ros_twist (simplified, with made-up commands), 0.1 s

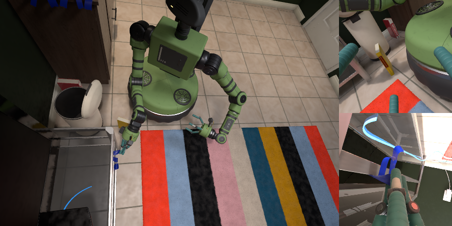R 641 -36 313, 81 -4 -59, -42 66 -62, 3. L 295 261 310, -9 -99 -7, -100 8 5, 102. Camera 785 84 1318, -44 3 -90, -36 91 21

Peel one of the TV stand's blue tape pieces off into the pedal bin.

right_twist: {linear: {x: -0.029, y: 0.037, z: 0.050}, angular: {x: 0.44, y: 0.24, z: -0.17}}
right_gripper: {position: 0.000}
left_twist: {linear: {x: 0.000, y: 0.000, z: 0.000}, angular: {x: 0.00, y: 0.00, z: 0.00}}
left_gripper: {position: 0.102}
